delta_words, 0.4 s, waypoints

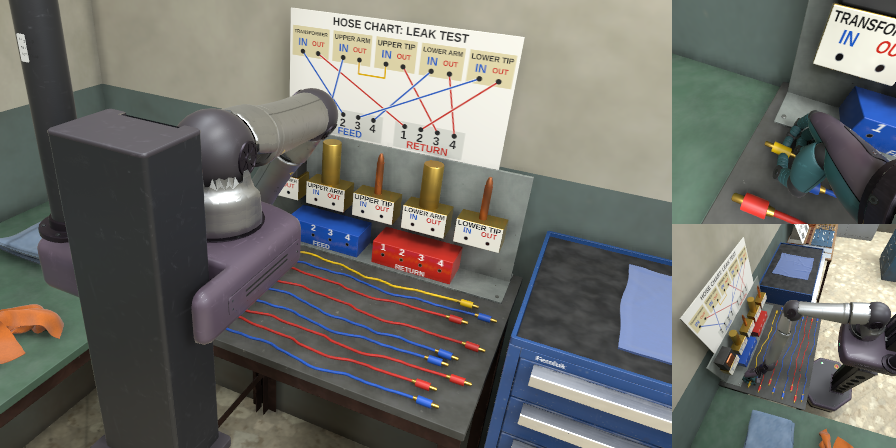R -207 803 1389, -39 90 20, 45 0 89, 2, tips 18 34 106, 18 58 108, 6 43 66, -10 40 59, -21 40 53. Base. Camera 802, 2 47 88, 100 -5 0

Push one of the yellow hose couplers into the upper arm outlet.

R up 17 near 1 cw 1 close 2t503517490i504482489m500501497r500501498l500501498 B500500500
